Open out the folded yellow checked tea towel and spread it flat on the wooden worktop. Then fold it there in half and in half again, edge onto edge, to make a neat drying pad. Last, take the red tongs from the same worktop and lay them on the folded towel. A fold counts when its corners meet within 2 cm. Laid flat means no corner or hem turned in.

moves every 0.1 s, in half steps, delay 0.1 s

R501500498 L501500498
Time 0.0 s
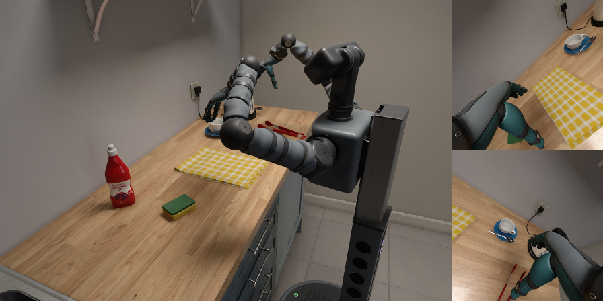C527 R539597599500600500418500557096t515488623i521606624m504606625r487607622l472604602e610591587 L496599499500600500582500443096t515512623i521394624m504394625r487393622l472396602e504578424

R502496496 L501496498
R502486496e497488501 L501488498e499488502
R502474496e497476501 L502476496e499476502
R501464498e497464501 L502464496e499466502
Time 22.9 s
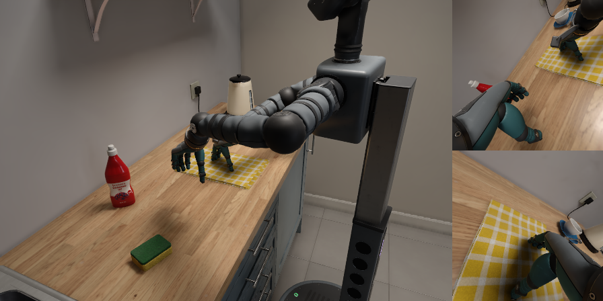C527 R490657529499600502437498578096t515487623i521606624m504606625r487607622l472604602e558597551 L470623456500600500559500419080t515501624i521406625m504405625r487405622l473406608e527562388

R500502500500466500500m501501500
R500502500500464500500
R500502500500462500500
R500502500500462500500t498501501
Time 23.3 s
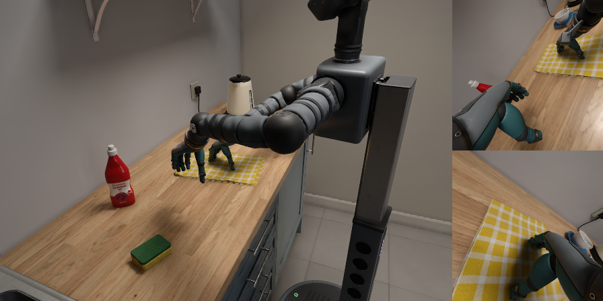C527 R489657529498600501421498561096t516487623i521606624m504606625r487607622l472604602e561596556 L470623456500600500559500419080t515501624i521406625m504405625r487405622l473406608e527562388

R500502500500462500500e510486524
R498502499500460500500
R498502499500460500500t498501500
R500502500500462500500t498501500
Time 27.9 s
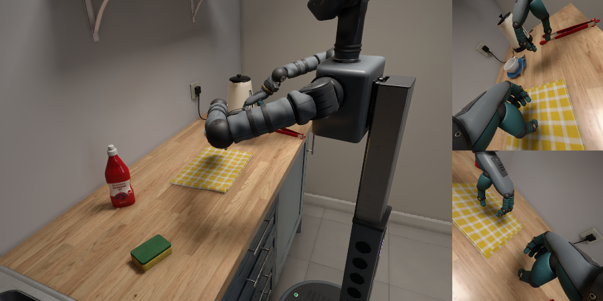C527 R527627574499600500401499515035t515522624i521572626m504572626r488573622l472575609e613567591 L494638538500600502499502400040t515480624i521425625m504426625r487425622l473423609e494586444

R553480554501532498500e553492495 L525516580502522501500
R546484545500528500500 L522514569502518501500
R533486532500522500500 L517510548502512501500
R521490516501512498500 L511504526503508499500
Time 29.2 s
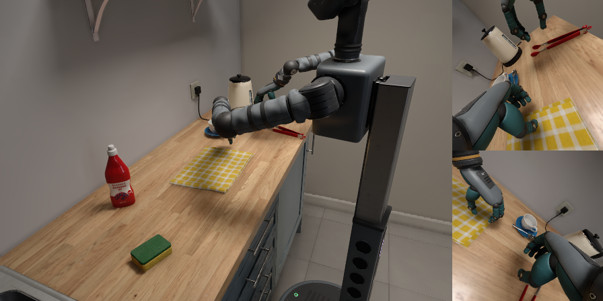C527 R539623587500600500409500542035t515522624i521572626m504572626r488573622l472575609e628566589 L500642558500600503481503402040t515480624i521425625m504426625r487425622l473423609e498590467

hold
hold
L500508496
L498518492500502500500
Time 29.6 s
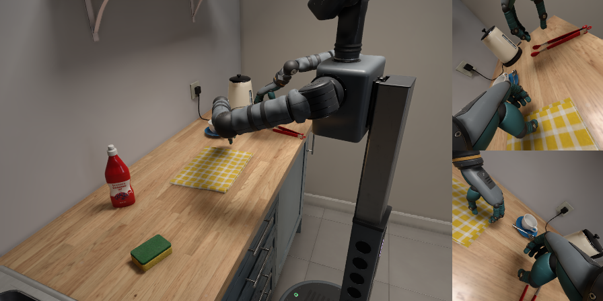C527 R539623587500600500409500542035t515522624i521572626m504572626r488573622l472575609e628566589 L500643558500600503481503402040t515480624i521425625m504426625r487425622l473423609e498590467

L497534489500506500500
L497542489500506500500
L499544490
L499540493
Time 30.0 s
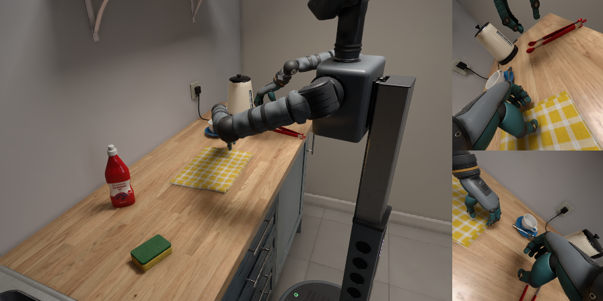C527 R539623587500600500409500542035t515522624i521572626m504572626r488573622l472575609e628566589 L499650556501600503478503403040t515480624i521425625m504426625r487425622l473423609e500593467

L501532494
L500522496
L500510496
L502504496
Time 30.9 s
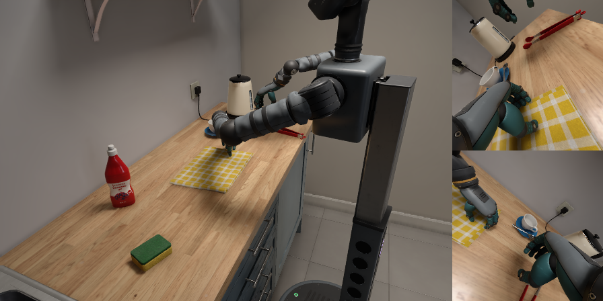C527 R539623587500600500409500542035t515522624i521572626m504572626r488573622l472575609e628566589 L499656556501600503478503403040t515481625i521426625m504426625r487425622l473424609e502596468

Lt500494500i500505500m500505500r500506500l500505500
Li500505500m500505500r500506500l500505500
Lt500494500i500505500m500505500r500506500l500505500
Lt500493500i500505500m500505500r500506500l500505500
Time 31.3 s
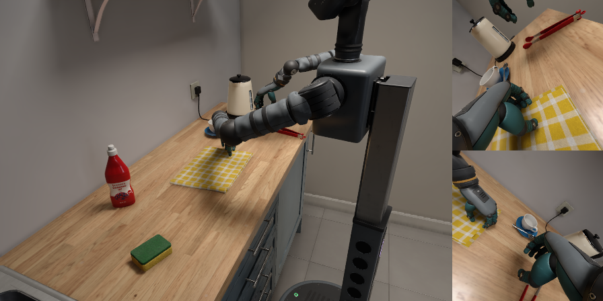C527 R539623587500600500409500542035t515522624i521572626m504572626r488573622l472575609e628566589 L499656556500600503478503403031t515478625i521433625m504432626r487433622l472431609e502596468

Li500505500m500505500r500506500l500505500
Lt500492499i500505500m500505500r500506500l500505500
Lt500492499i500506500m500506500r500506499l500505500
Lt500492499i500506500m500506500r500506499l500505500
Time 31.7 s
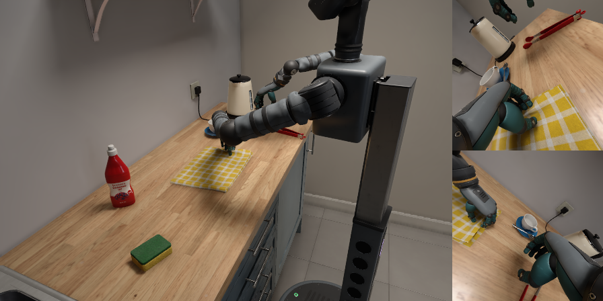C527 R539623587500600500409500542035t515522624i521572626m504572626r488573622l472575609e628566589 L499656556500600503478503403021t515474625i521439626m504438626r487441622l472437609e502596468

Li500506500m500506500r500506500l500505500
Lt500493500i500506500m500506500r500505500l500505500
Lt500498499i500506499m500506499r500505500l500505500
Li500507499m500507499r500506500l500505500
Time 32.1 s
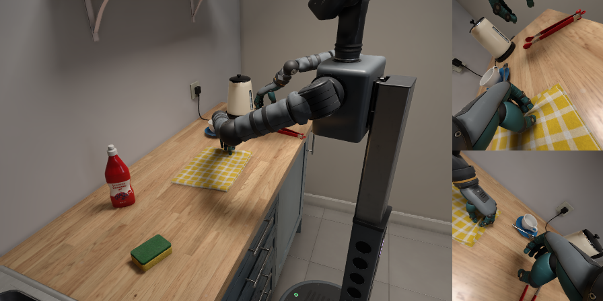C527 R539623587500600500409500542035t515522624i521572626m504572626r488573622l472575609e628566589 L499656556500600503478503403010t515470625i521446626m504445626r487447622l472444609e502596468

Li500506499m500506499l500505500
Lm500506500l500504500
Lt501489498m500502499
Lt502480495i499506497m500504497
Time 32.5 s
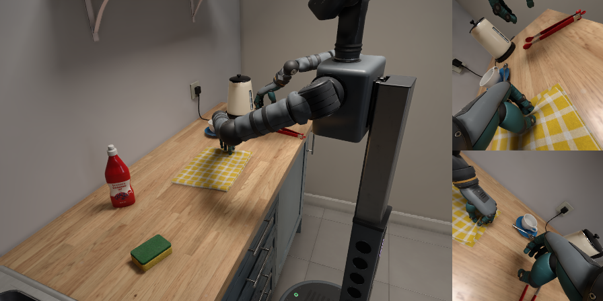C527 R539623587500600500409500542035t515522624i521572626m504572626r488573622l472575609e628566589 L499656556500600503478503403005t514471624i521452625m504450626r487453622l472450609e502596468

Lt503473491i499510495m500505496
hold
R501500498 Lt503475492m501506497
L502504496
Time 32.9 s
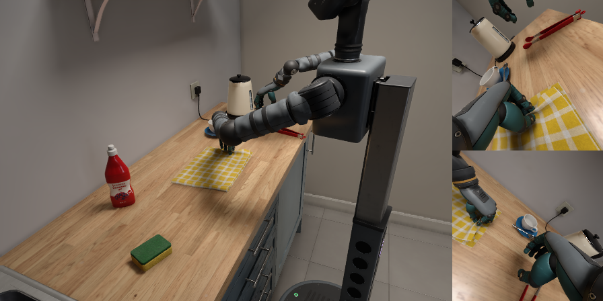C527 R539623587500600500409500542035t515522624i521572626m504572626r488573622l472575609e628566589 L499656556500600503478503403002t514468624i522453624m503451625r487453622l472451609e502596467

Lt503475492m501507497
Li496512495
Lt503475491m501508496
Lt503475491i497514494
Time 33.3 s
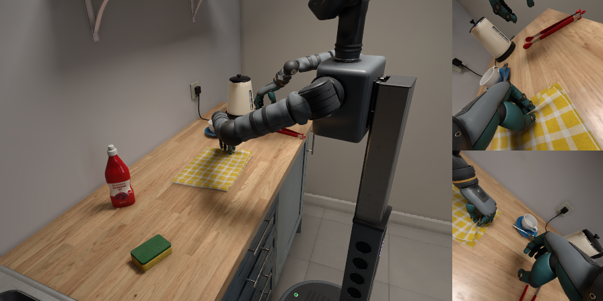C527 R539623587500600500409500542035t515522624i521572626m504572626r488573622l472575609e628566589 L499656556500600503478503403001t515467625i522451625m503450626r487453622l472451609e502596467

hold
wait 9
L501496494
L499486488e491488495
L497468485
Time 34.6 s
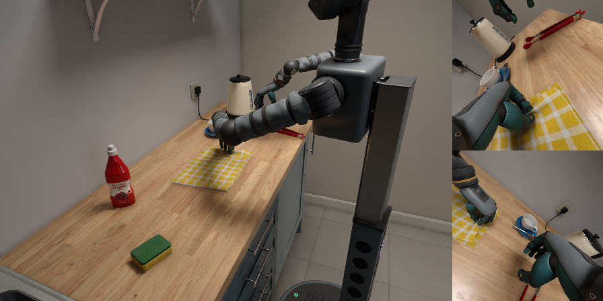C527 R539623587500600500409500542035t515522624i521572626m504572626r488573622l472575609e628566589 L499656556500600503478503403001t514467625i519451625m504450626r487453622l472451609e501596467

L494452481
L496446478
L495448479
L497460485
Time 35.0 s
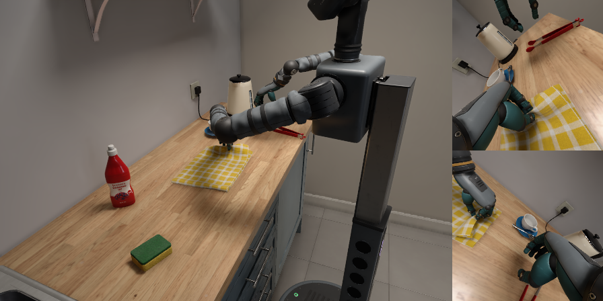C527 R539623587500600500409500542035t515522624i521572626m504572626r488573622l472575609e628566589 L498647553500600503478503403001t514467625i519451625m504450626r487453622l472451609e498592463

L499476490
L499488493
hold
hold
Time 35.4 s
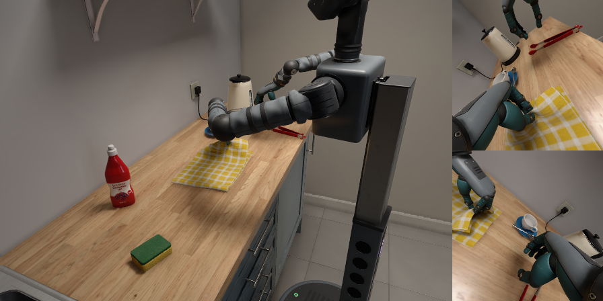C527 R539623587500600500409500542035t515522624i521572626m504572626r488573622l472575609e628566589 L497641551500600503478503403001t514467625i519451625m504450626r487453622l472451609e496589460

hold
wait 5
Rt500499500i500501500m500501500r500501500l500501500 L498490487
L492478473
L484460455497498501500
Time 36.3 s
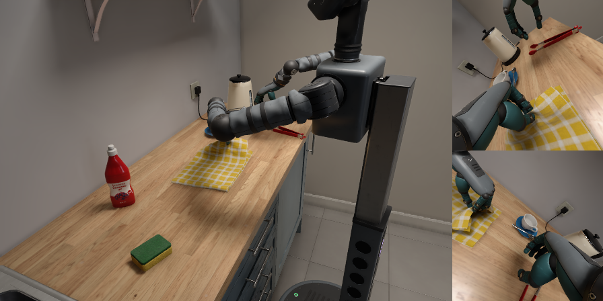C527 R539623587500600500409500542036t515521624i521573626m504572626r488573622l472575609e628566589 L497640549501600503478503403001t514467625i519451625m504450626r487453622l472451609e496589460

L479446438
R498500492 L473438424497498501500
R496502486500498500500 L471436416497498501500e490464435
R489506474500496500500 L467446409494498499500e495464434
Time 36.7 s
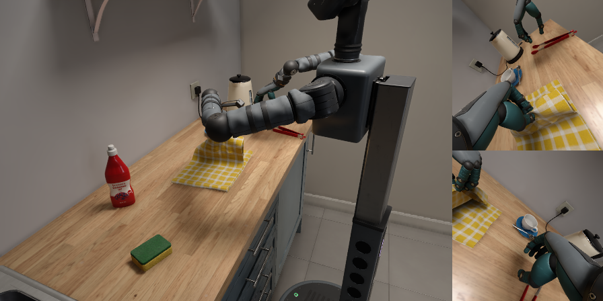C527 R539623586500600500409500542037t515521624i521573626m504573626r488574622l472576609e627566589 L490627533499600501480501402001t514467625i519451625m504450626r487453622l472451609e493581444

R482508463500496500500 L463458405491496500500e501470435
R474512452500492500500 L462472402490496501500
R468516442501488498500 L462482398487498502500
R464518437501488498500 L460492397485498503500
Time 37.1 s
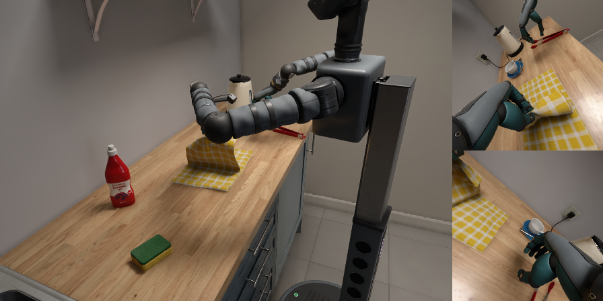C527 R534625578500600500407500537037t515521624i521573626m504573626r488574622l472576609e622566590 L483620514499600495482495402001t514467625i519451625m504450626r487453622l472451609e494577432

R463520434500488500500 L461502399485498503500
R464522433498488499500e432508500 L463518400486498501500
R464524433498490499500e429510496 L464532403488498501500
R465528438e430516491 L465548408493498501500
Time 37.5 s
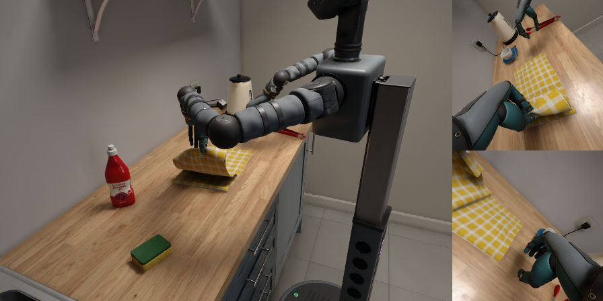C527 R526630563502600499404502529037t515521624i521573626m504573626r488574622l472576609e608568590 L474622492497599485484485403001t514467625i519452625m504450626r487453622l472451609e498574419

R468530442e431518488 L469560415
R470530445 L473570424
R474530452 L476576430
R480528462 L481570442
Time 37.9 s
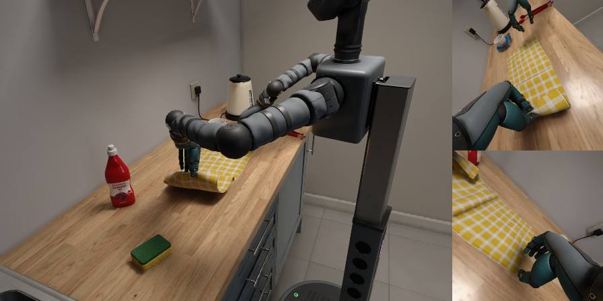C527 R518637551502600499404502527037t515521624i521573626m504573626r488574622l472576609e594572588 L467636474498599483484483403001t514467625i519452625m504450626r487453622l472451609e503576410

R487522470 L485558453
R491520479 L487550461
R496518486 L490544465
R499514493 L494534474e496506507
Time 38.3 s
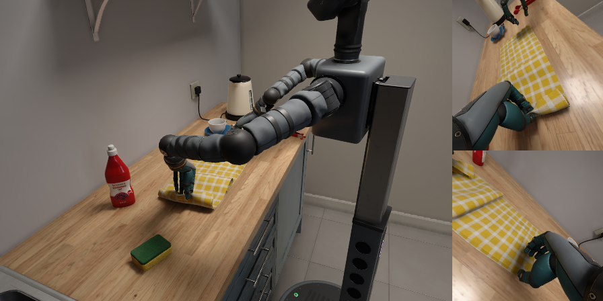C527 R514642545502600499404502528037t515521624i521573626m504573626r488574622l472576609e586576585 L463649463498598483484483403001t514467625i519452625m504450626r487453622l472451609e505579408

R501508498 L496524482
R504504502 L498512492
hold
hold
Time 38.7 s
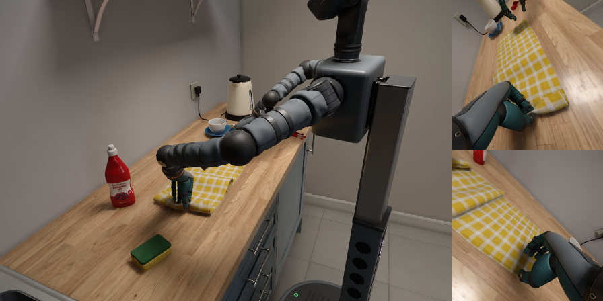C527 R514644544501600499404502528037t515521624i521573626m504573626r488574622l472576609e585578584 L462654460497598483484483403001t514467625i519452625m504450626r487453622l472451609e505579408

hold
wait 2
R504498502 L505498503
hold
R504498502 L505498503
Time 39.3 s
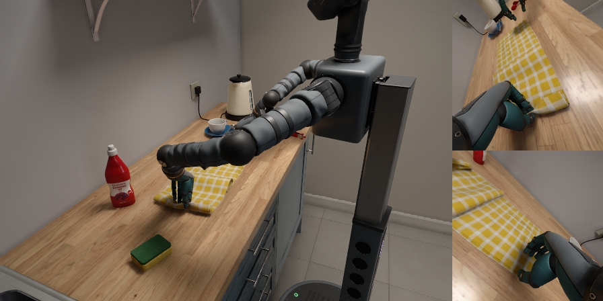C527 R514644544501600499404502527037t515521624i521573626m504573626r488574622l472576609e585578584 L462654460497598483484483403001t514467625i519452625m504450626r487453622l472451609e505579408

hold
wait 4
Lt503482494i501507497m500502498r500495500l499495501
Lt502498498i502490501m500489500r499486501l498487501
Lt502510499i502478501m500482500r499478501l500477500
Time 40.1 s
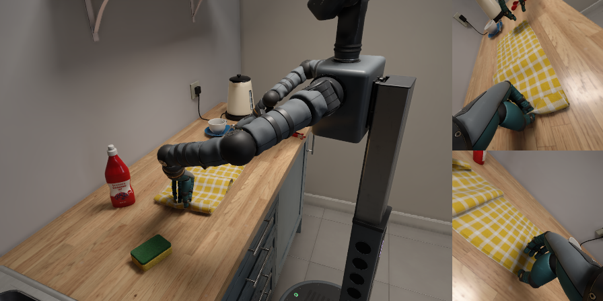C527 R514643544501600499404502527037t515521624i521573626m504573626r488574622l472576609e585578584 L462654460497598483484483403001t514467625i519452625m504450626r487452622l472450609e505579408

Lt501513500i501477500m500478500r500484500
Lt500513501i501482499m500486500r501492498
Lt500506500i500493499r501493499l501495499
Lt500501500i500499500m500499500
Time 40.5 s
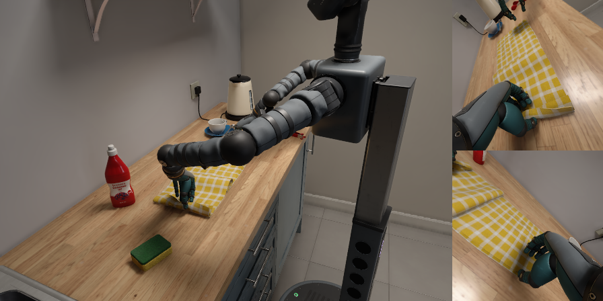C527 R514643544501600499404502527037t515521624i521573626m504573626r488574622l472576609e585578584 L462654460497598483484483403034t515477624i521429625m504428626r487432622l472428610e505579408

Lr500496500
hold
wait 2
L503498499
L503488499
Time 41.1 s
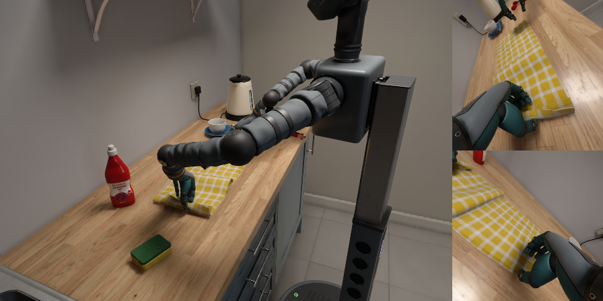C527 R514643544501600499404502527037t515521624i521573626m504573626r488574622l472576609e585578584 L462654460497598483484483403036t515479624i521428625m504427626r487427621l472425609e505579408

L503472495
L507448488
L511430483
L513446484502486501500
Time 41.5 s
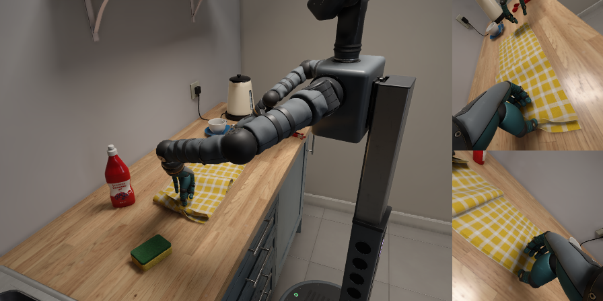C527 R514643544501600499404502527037t515521624i521573626m504573626r488574622l472576609e585578584 L462648459497598483484482403036t515479624i521428625m504427626r487427621l472425609e506577406

L516474488504472502500
L514492492504466502500
L513496493504464502500
L513498493505462503500
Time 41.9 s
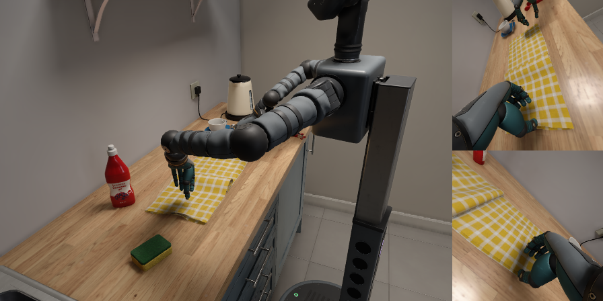C527 R514643544501600499404502527037t515521624i521573626m504573626r488574622l472576609e585578584 L465640456499599484501484401036t515479624i521428625m504427626r487427621l472425609e511572399

L515498492505462503500
L515498492505464503500
L516500491505464503500
L516502491505464503500
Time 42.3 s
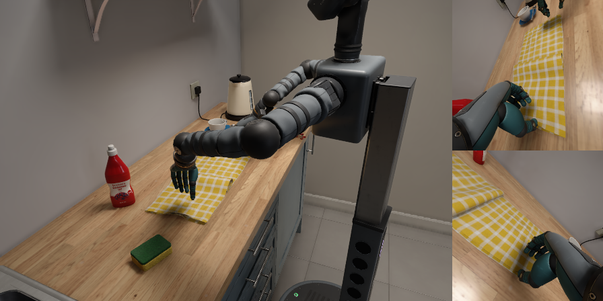C527 R514643544501600499404502527037t515521624i521573626m504573626r488574622l472576609e585578584 L467640455501599488529488405036t515479624i521428625m504427626r487427621l472425609e517568394

L518502492504464502500
L520502493504464502500
L518502492505462503500
L519502490506462501500
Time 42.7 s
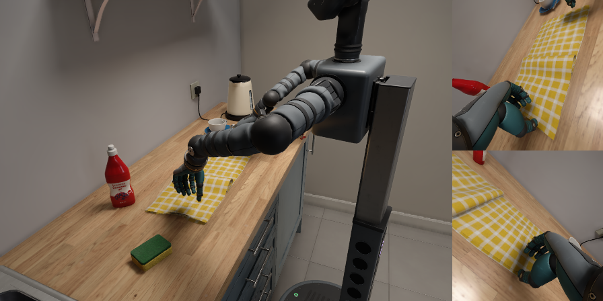C527 R514643544501600499404502527037t515521624i521573626m504573626r488574622l472576609e585578584 L471641453502600492554492416036t515479624i521428625m504427626r487427621l472425609e522564390

L519502490506462501500
L519504490504462502500
L518504492504462502500
L517502493504466502500e511506492
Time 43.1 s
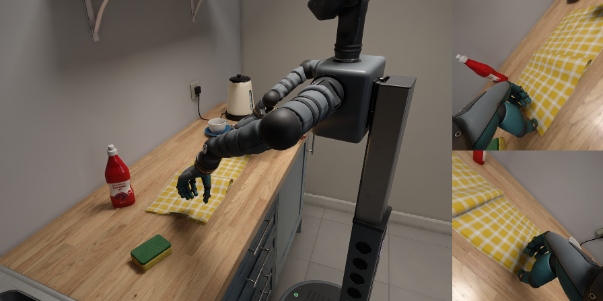C527 R514643544501600499404502527037t515521624i521573626m504573626r488574622l472576609e585578584 L474642451502600496575496435036t515479624i521428625m504427626r487427621l472425609e526560388

L515502492504470502500
L512500495504476502500
L509500496502484501500
L505500498502492501500
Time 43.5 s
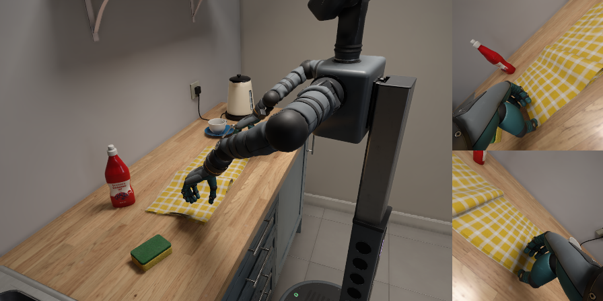C527 R514643544501600499404502527037t515521624i521573626m504573626r488574622l472576609e585578584 L477642449501600499588499453036t515479624i521428625m504427626r487427621l472425609e528561387

hold
hold
R504508505 L501508503t500501500i500499500r500499500l500499500
R509518509 L502518505497502501500
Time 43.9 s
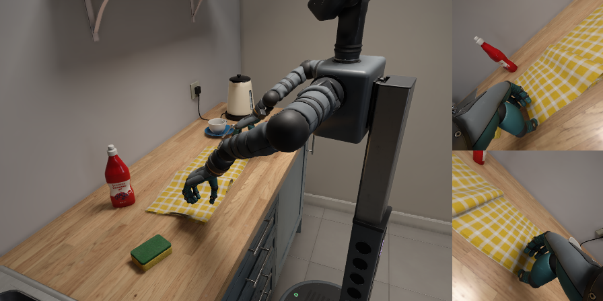C527 R514643544501600499404502527037t515521624i521573626m504573626r488574622l472576609e585578584 L477643449501600500590499456036t515479624i521428625m504427626r487427621l472425609e528561387

R511530513502502501500 L502532508
R512540516502504501500 L500542509500504500500
R509542512e504518497 L501546507
R508538507e500514496 L501542503
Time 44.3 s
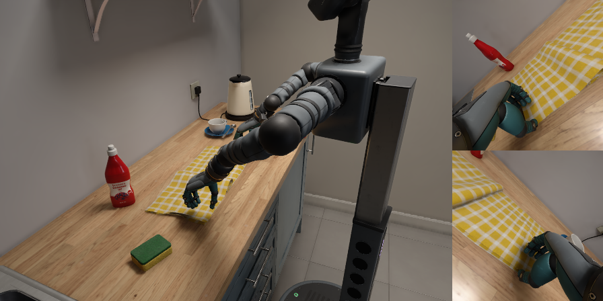C527 R516650547501600500404501529037t515521624i521573626m504573626r488574622l472576609e587581584 L477649450501600499589499454038t515479624i521427625m504427626r487426621l472425609e524564389

R504530500 L502530501
R504522500 L502520501
R504512500 L504510502
L504504500m500499500
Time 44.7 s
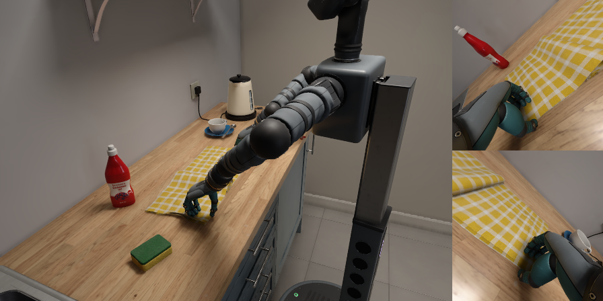C527 R516657548501600500404501529037t515521624i521573626m504573626r488574622l472576609e587584583 L476657451501600499589499454037t515479624i521427625m504427625r487426621l472425609e520567391

Rm499501500
L504502500498500499500
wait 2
Rt500503500i500497500m500498500r500497500l500497500 Lt500497500i500502500m500502500r500503500l500504500
Rt500505500i500495500m500495500r500495500l500495500 Lt500495500i500505500m500505500r500505500l500506500
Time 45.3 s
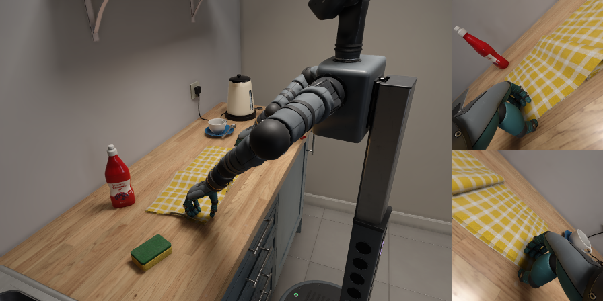C527 R516657548501600500404500529037t515521624i521573625m504573625r488574622l472576609e587585583 L477657451501600499589499454038t515479624i521427625m504427625r487426621l472425609e520567391

Ri500495500r500495500
Rt500504500i500495500m500495500r500495500l500495500 Lt500496500i500505500m500505500r500505500l500505500
R504502500t500504500i500495500m500495500r500495500l500495500 Lt500496500i500505500m500505500r500505500l500505500
Rt500504500i500494500m500495500r500495500l500495500 Lt500496500m500505500r500505500l500505500
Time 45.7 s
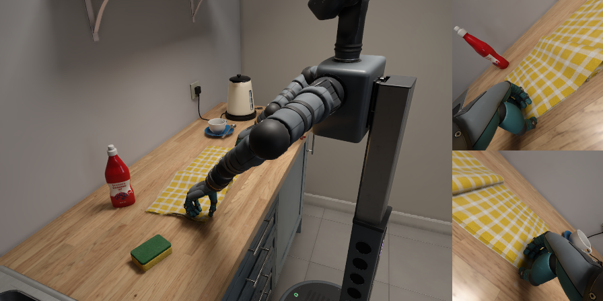C527 R516657548500600500404500529026t515526624i521568626m504567625r488567622l472570609e587585583 L476657451501600499589499454027t515474624i521432625m504433625r487433621l472432609e520567391

Rt500504500i500494500m500495500r500495500l500495500 Lt500496500i500505500m500505500r500505500l501505500
Rt500504500i500494500m500495500r500495500l500494500 Lt500495500i500505500m500505500r500505500l501505500
Rt500504500i500494500m500495500r500495500l501494500 Li500505500m500505500r500505500l500505500
Rt500504500i500494500m500495500r500495500l501494500 Lt500495500i500505500m500505500r500505500l500504500
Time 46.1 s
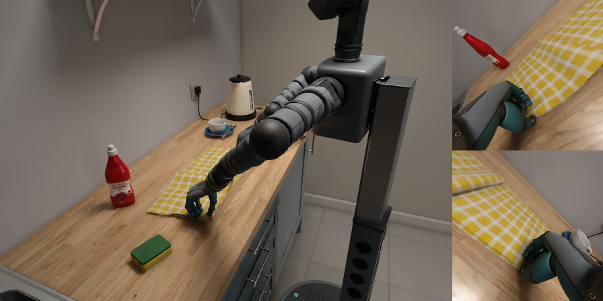C527 R516657548500600500404500529016t515531624i521562626m504561625r488561622l472563609e587585583 L476657451501600499589499454018t515470625i521437626m504438625r487439621l473438609e520567391

Rt500505500i500493499m500495500r500495500l500494500 Lt500495500i500506500m500505500r500505500l500504500
Rt500505500i500493499m500495500r500495500l500495500 Lt500494500i500506500m500506500r500505500l500504500
Rt500505500i500493500m500495500r500494500l500495500 Lt500493499i500507499m500506499r500505500l500504500
Rt500506500i500494500m500494500r500494500l500494500 Lt499498499i500507499m500502499r500505500l500504500
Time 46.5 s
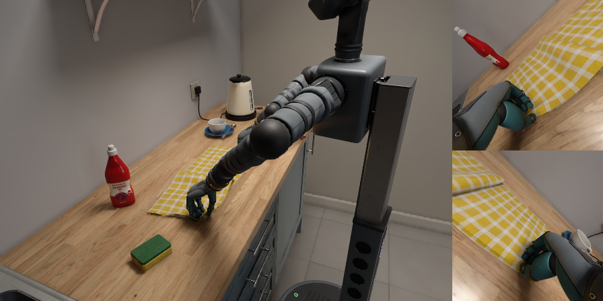C527 R516657548501600500404501529006t515534625i521555626m504556626r488555622l472556609e587585583 L477656451501600499589499454009t516466625i521443626m504442626r487445622l472443609e520567391

R504504500t500502499i500493498m500494499r500494500l500494500 Li500506499r500505500l500505500
Ri500493498m500493499r500495500 Li500505500r500505500l500505500
Rt500508498i500495499m501498499 Li500505500r500504500l500505500
Rt501516496i499494498m501498498 Li500506499
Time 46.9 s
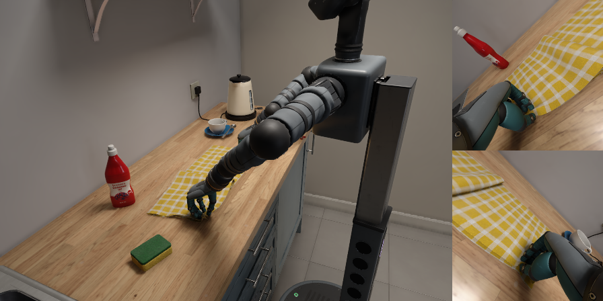C527 R516656548501600500404501529002t515533625i521550626m503551626r487548622l472549610e587585583 L477656451501600499589499454007t515467624i521448626m504442625r487451622l472449609e520567392

Rt501522493i499491496m501497497 Lt500492498i500504498m500502499r501500500l501500500
Rt502524492i499490496m500495497 Lt501485496i499507497m501504499l500499500
Lt502480493i499508496m501506498
Ri498490496 Lt502480493i499509496r500501500
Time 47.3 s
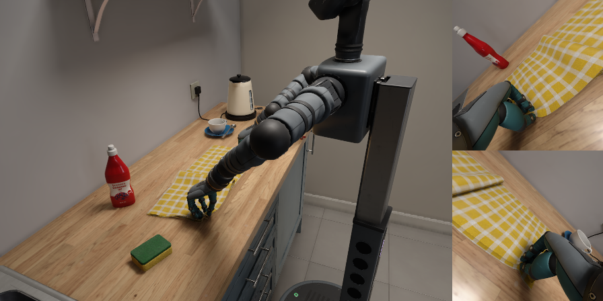C527 R516656547501600500404501529000t515535625i522550625m504551625r488547622l472549609e587585583 L477657451501600499589499454004t515467625i521451625m504445625r488452622l472450609e520567392

Ll500501500
hold
Lt502480493m500502499
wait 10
R500498504 L500496500
R496488507 L495486502
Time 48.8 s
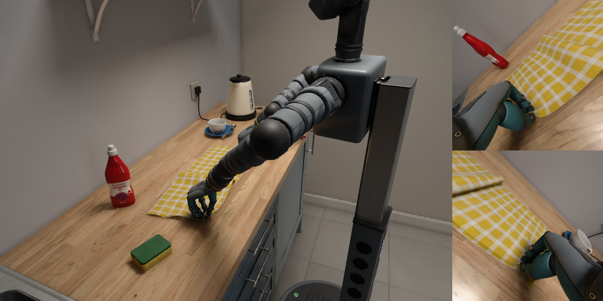C527 R516656547501600500404501529000t515536625i521550625m504551625r488547622l472549609e587584583 L477657451501600499589499454002t515466624i521451625m504447624r488452622l472451609e520567392

R489472508 L485470506
R484456509t502522492 L482454508
R481448510 L481448510
R482450508 L483452511
